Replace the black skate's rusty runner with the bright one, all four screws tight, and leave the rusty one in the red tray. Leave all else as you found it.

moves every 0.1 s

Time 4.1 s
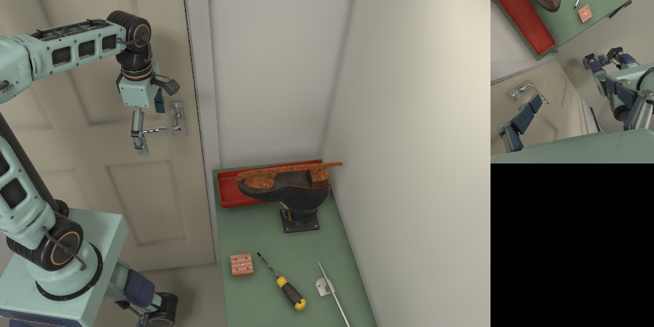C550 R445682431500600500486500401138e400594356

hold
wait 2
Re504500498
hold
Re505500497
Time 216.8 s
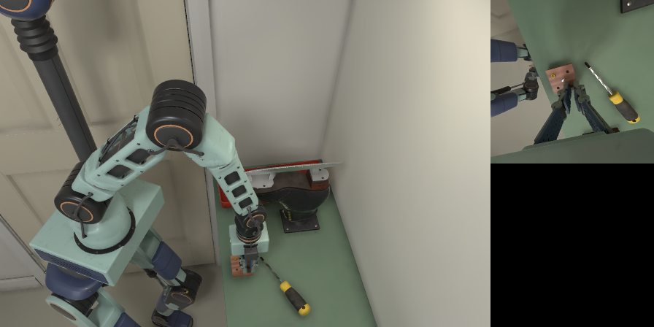C550 R505770384500600500599500513009e474617375

R500494500
R500487500
R501480501
R505469505
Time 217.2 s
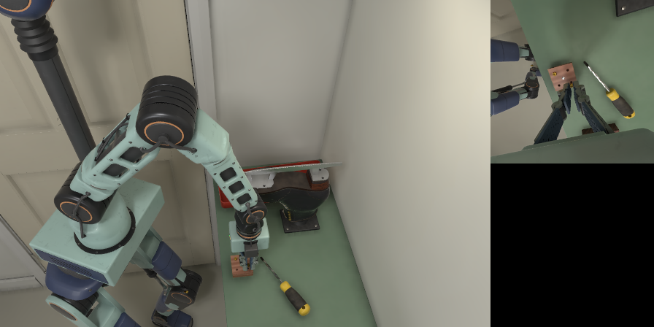C550 R505764384500600500599500513008e469614374

R511459508e472480501
R514455511
R515455513
R515455513
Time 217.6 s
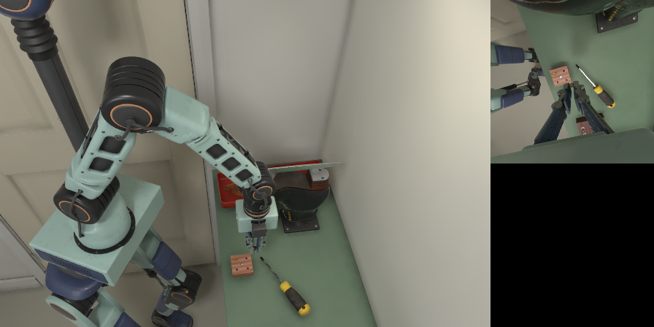C550 R510746389500600500599500513008e457605375

R516453513
R516454513
R516455513
R517454513
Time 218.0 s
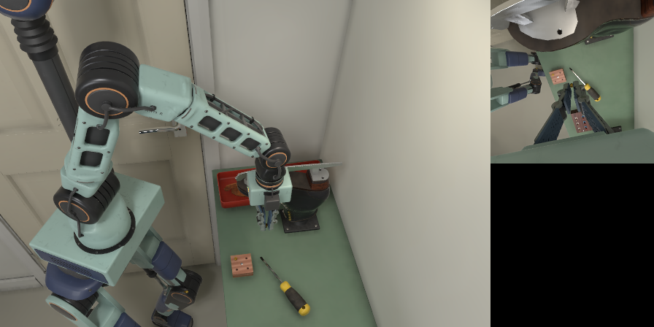C550 R517725394500600500599500513008e448601378

R516454513
R517456514
R520457515
R526468520
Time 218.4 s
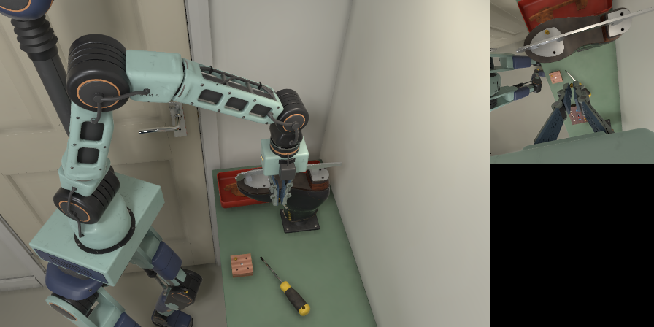C550 R525705400500600500599500513008e446600380

R534479526
R539491529
R541498531
R541501530
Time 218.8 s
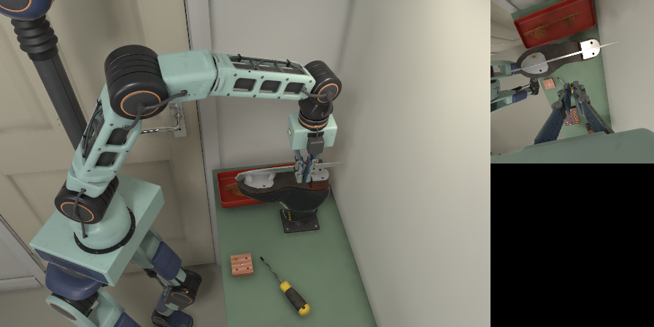C550 R541699412499600500599501513008e461607382

R540502530
R532507525
R524514519
R512522510
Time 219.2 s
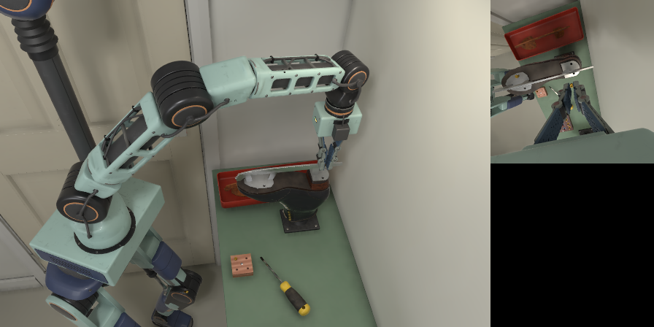C550 R555702423499600500599501513008e476618388

R503527505
R500527503
R500521502
R500511501
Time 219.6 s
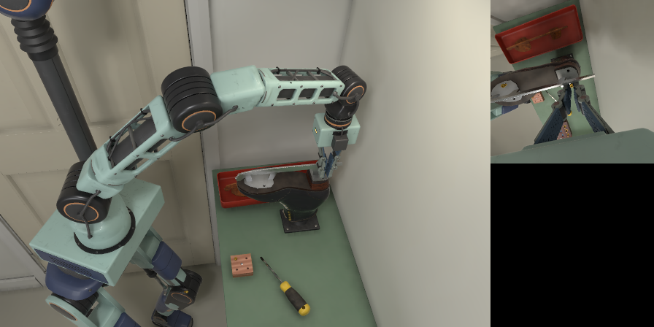C550 R556713425499600500599501513008e478621389

R500503500
hold
hold
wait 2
R499501500
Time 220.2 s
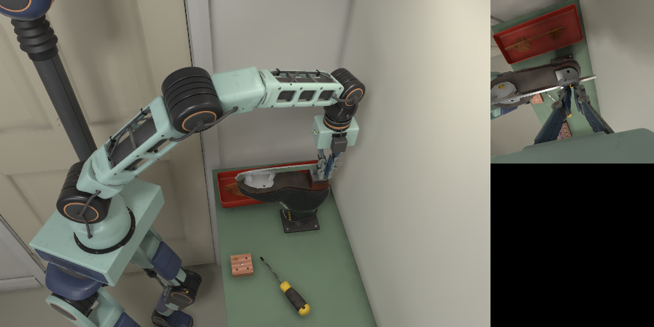C550 R556714425500600500599500513008e478621388

R499502500
R500503500
R501503500
R500503500
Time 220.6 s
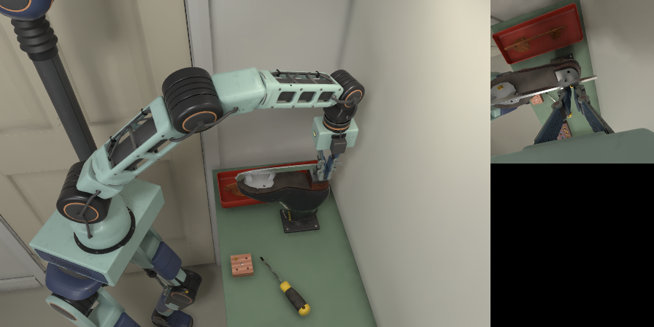C550 R556715425500600500599500513008e479621388

R500502500
hold
hold
R500500500500500500510
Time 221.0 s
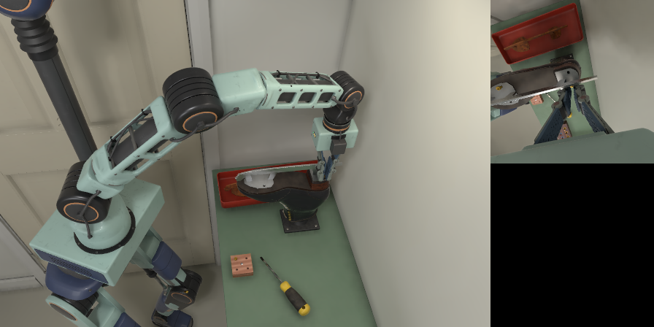C550 R556716425500600500599500513008e479621388

hold
hold
hold
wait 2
R500490498
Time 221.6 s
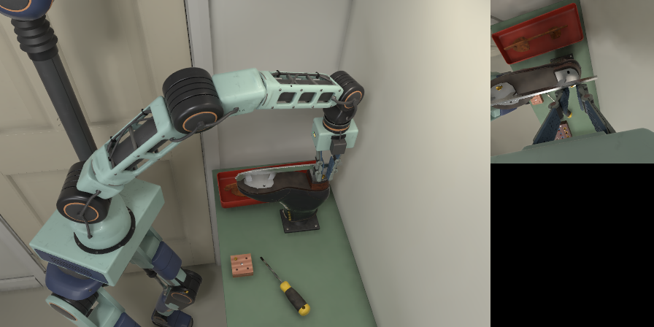C550 R556716425500600500599500513018e479621388

R497482494
R484484488
R471491483
R461495480
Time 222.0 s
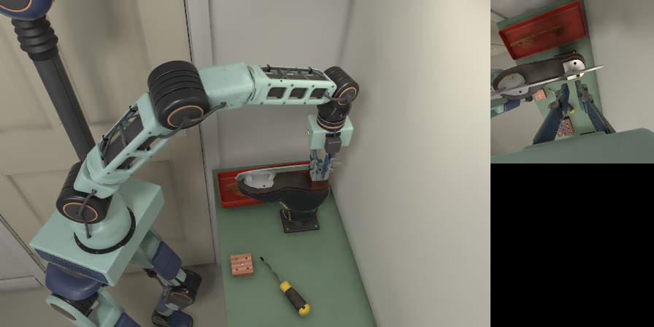C550 R549710420500600500599500513018e471614385

R456498478
R454500477
R452501476
R452501477
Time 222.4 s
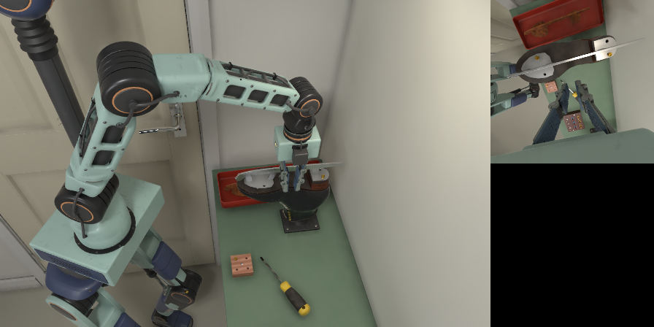C550 R529709410501600500599499513018e453603382

R455503478
R459514479
R464526482
R474537487
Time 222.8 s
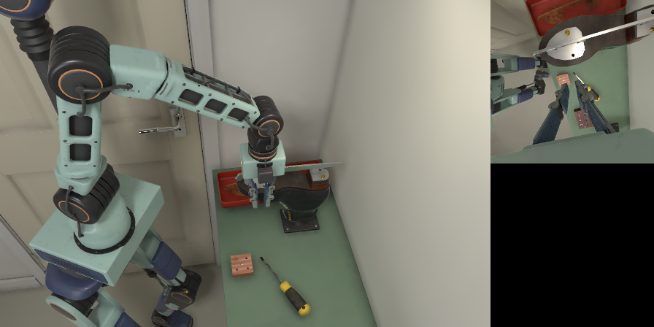C550 R511715402501600500599499513018e438597382

R482544490500501501500
R485547492
R485547492
R485547492
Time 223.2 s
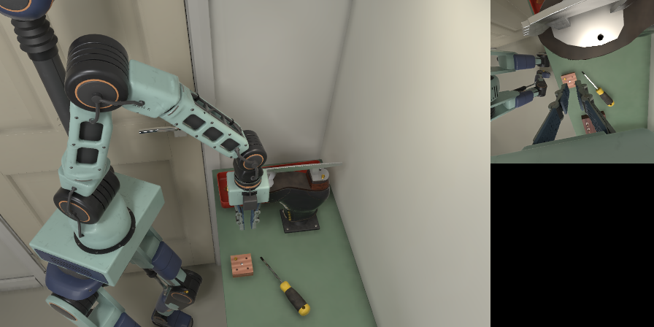C550 R503736398500600500599500512018e446600379

R486547492
R485548492
R486547493
R490542495
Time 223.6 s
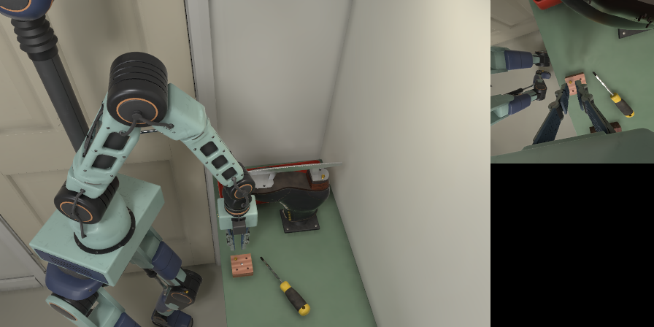C550 R496758394500600500599500512018e462608379

R495535497
R498524499
R500514500
hold
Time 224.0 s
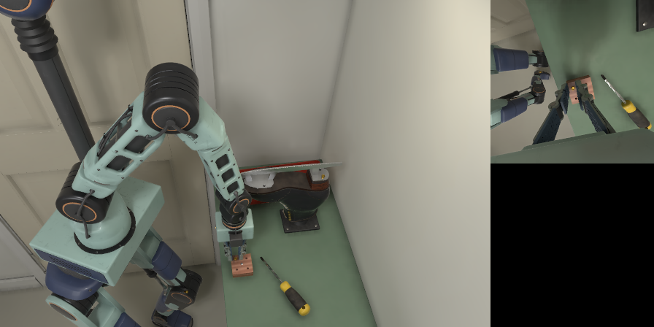C550 R495769394500600500599500512018e472614382

hold
R501500500
hold
R500500500
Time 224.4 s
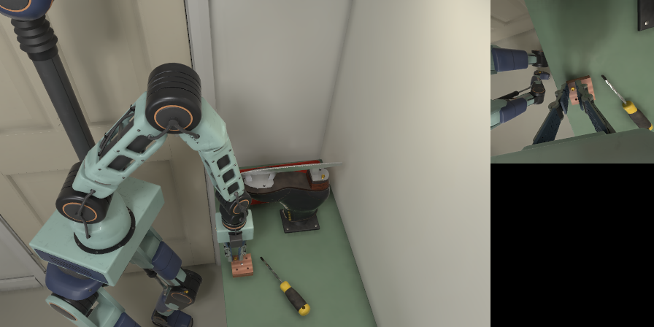C550 R495770393500600500599500512018e472615383

hold
hold
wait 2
R501501500500499500490
hold
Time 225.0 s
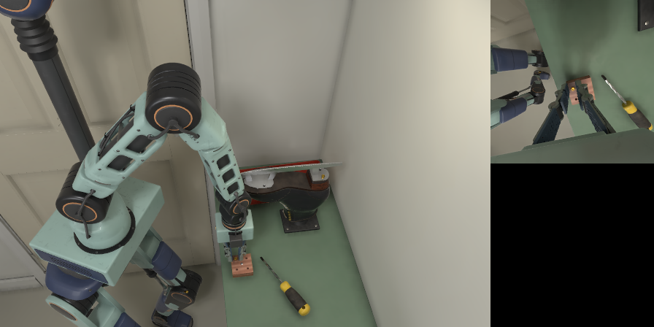C550 R495770393500600500599500513017e472615383

hold
hold
hold
R500498500500500500497
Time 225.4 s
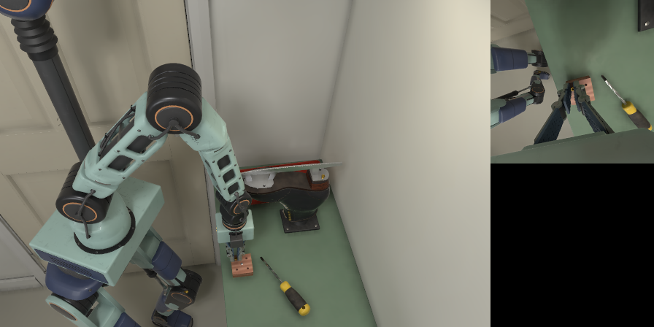C550 R495770393500600500599500513009e472615383

R500494500
R499487500
R500478500
R503466502
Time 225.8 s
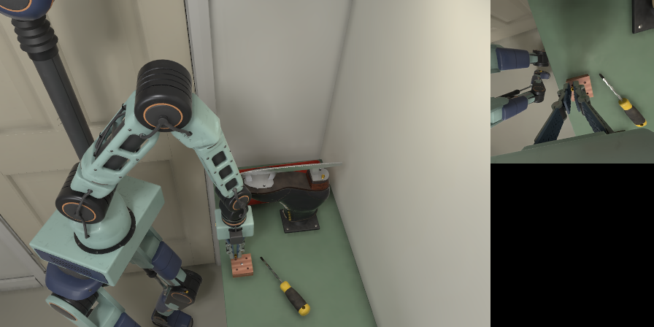C550 R495764394500600500599500513008e467611381

R505457504
R507452505
R509449506
R509450507
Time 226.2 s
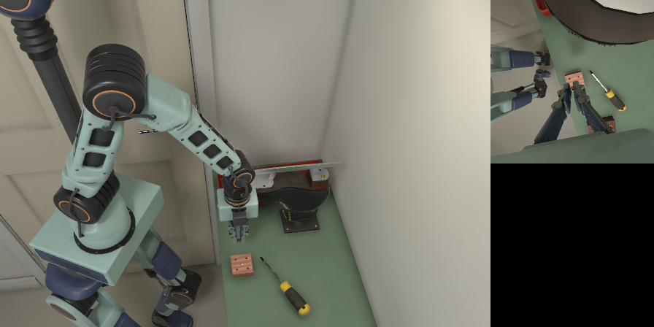C550 R499743396500600500599500513008e449601378

R510449508
R509449507
R509448507
R509450507
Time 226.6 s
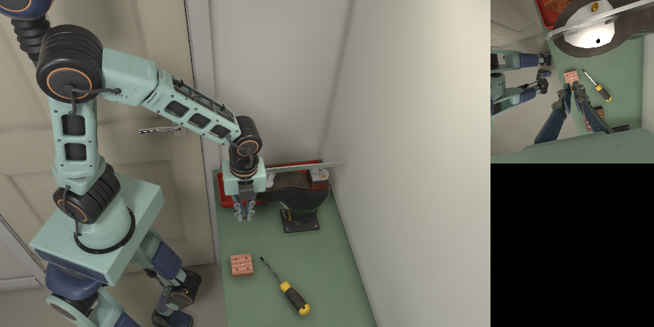C550 R503720399501600500599499513008e434596382

R511451508
R518456513
R526465519
R535480525
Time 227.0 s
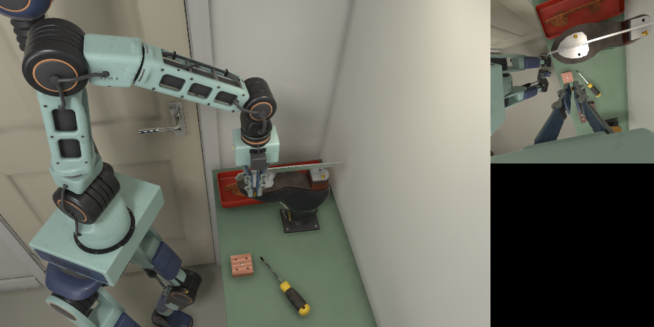C550 R510701404500600500599500513008e431596384

R541494528
R544500531
R544500532e547518504
R543500532
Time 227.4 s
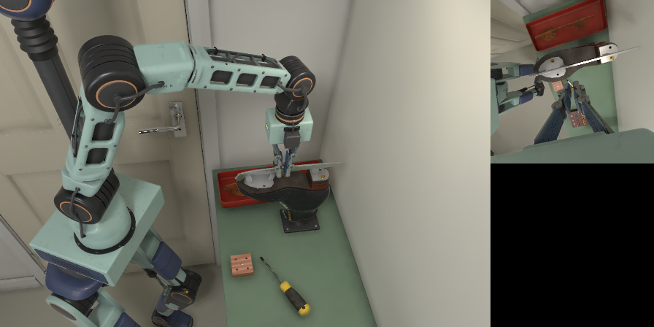C550 R529699417499600500599501513008e452602382

R542500531
R543500531
R541501530
R534506525
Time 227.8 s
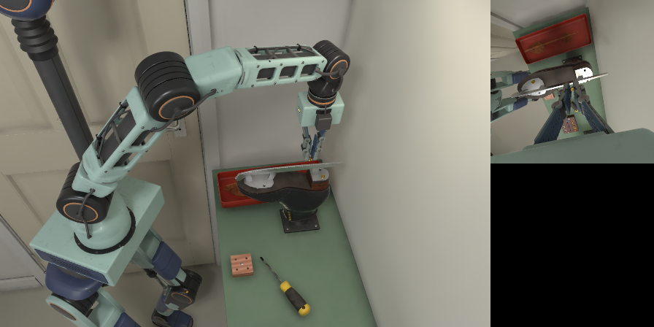C550 R547699431499600500599501513008e471614388

R527512519
R515521508
R506528501
R501527497
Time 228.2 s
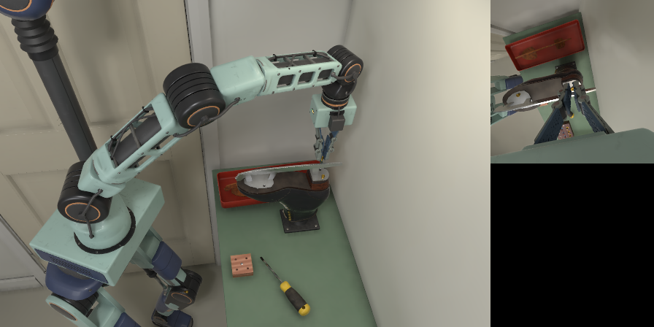C550 R554708435499600500599501513008e479622392

R500521497500500499500
R500512498
hold
hold
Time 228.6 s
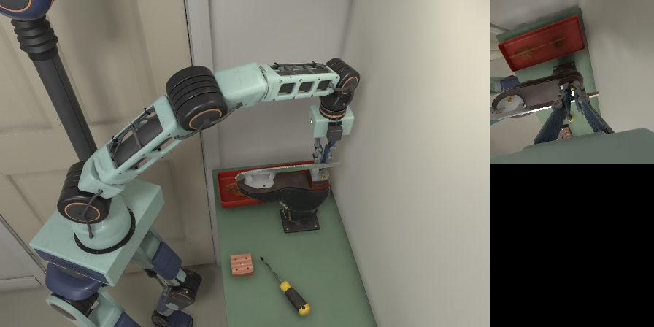C550 R555714435500600500599500513008e480622392

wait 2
R500501500
hold
R499502499
R499503500
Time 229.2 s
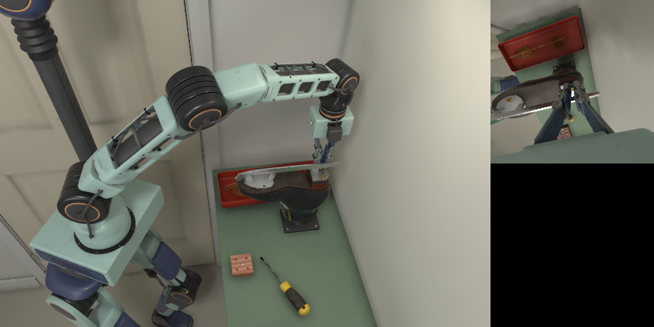C550 R554714434500600500599500513008e480622392

R500503500
R501503500
hold
hold
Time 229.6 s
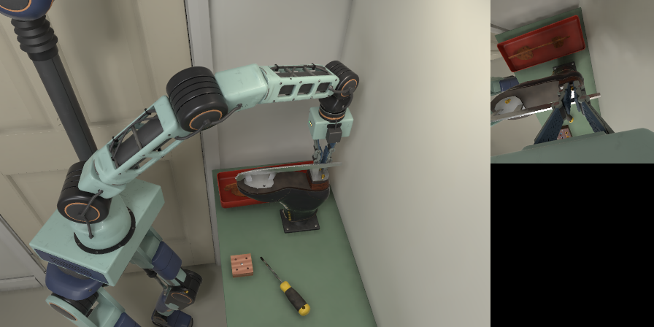C550 R555716434500600500599500513008e480623391

hold
hold
R500500500500500500510
hold
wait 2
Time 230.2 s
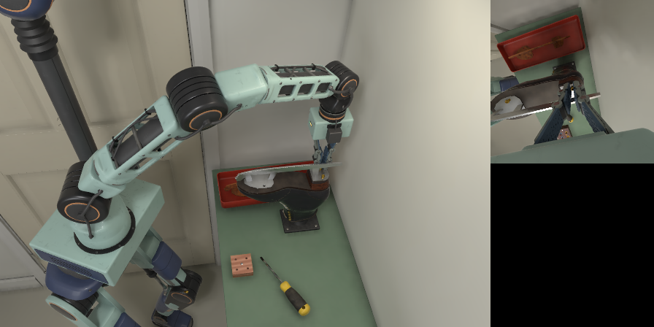C550 R554716434500600500599500513008e480623391

hold
hold
hold
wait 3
R499490501
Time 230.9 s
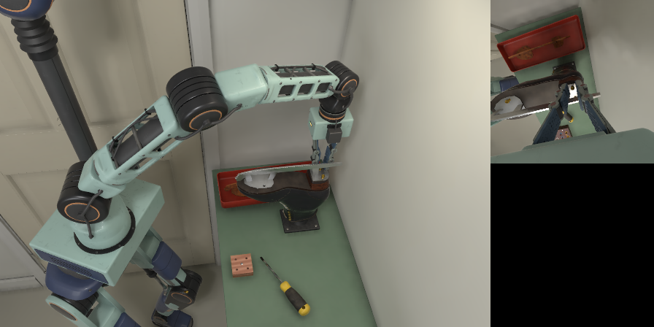C550 R554716434500600500599500513018e480623391

R499478502
R499467503500501500500
R497463500500505500500
R489471490500516500500
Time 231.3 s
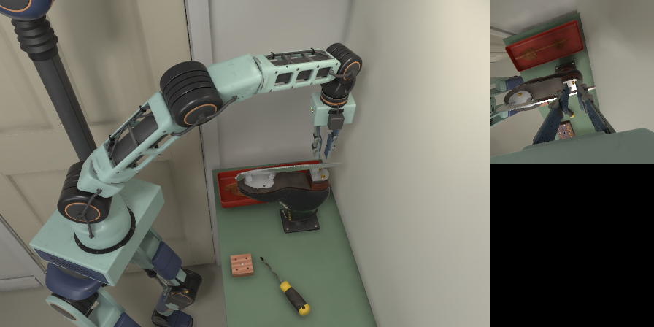C550 R554703435500600500600500509018e477619392

R481484478500528500500
R476492469500538500500
R473495466500543500500
R472496464500545500500
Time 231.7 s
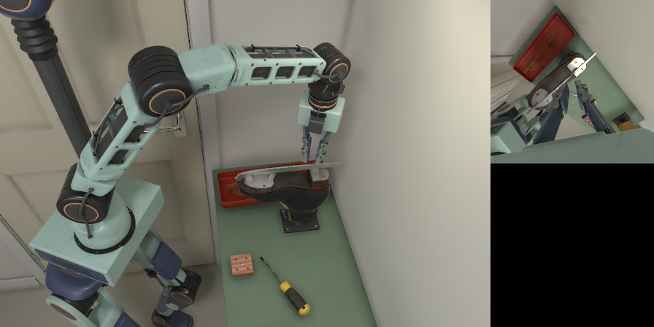C550 R544698423500600500591500458018e464609388

R472496464500545500500
R474497464500545501500
R476498465500544501500
R479500465500543500500
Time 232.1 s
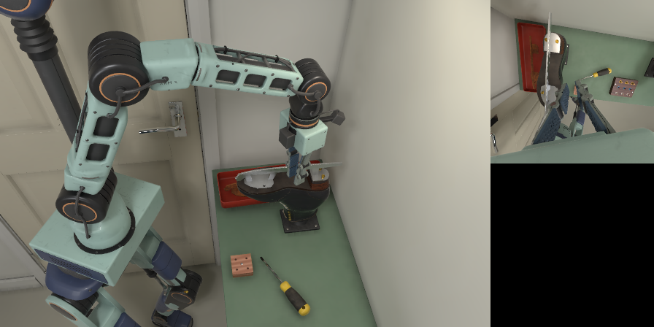C550 R533696407500600500544500410018e449601386

R480500466500541500500
R485500474500532501500
R490500482500522501500
R495500492499511501500
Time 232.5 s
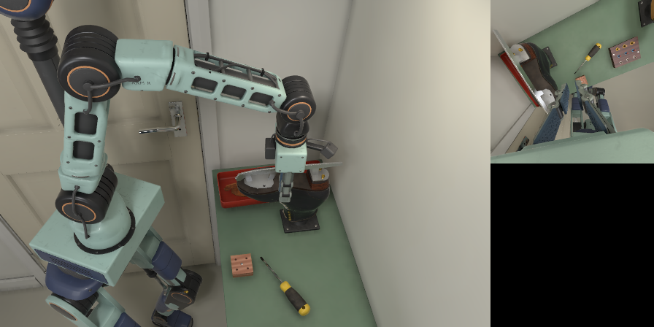C550 R526696395500600501495501400018e441598385

hold
R500500500500500500500
hold
hold
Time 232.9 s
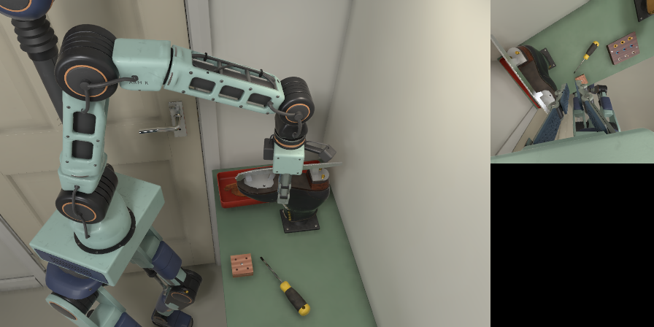C550 R525696395500600500492500400018e441598385

hold
hold
B495497500
B485492500
B474486500
